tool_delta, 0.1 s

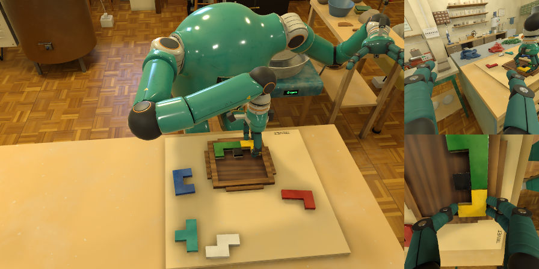R 148 703 643, 0 100 -1, -7 1 100, 49, tips 0 -33 146, 12 33 147, -12 33 147. L 509 517 785, -34 7 -94, -91 23 35, 126, tips 0 75 145, 12 -74 147, -12 -74 147. Base. Camera 745, 0 71 70, 100 0 0

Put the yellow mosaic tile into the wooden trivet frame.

R498501501500500499485t500513497i500488498m500488498 L500500500 B500500500
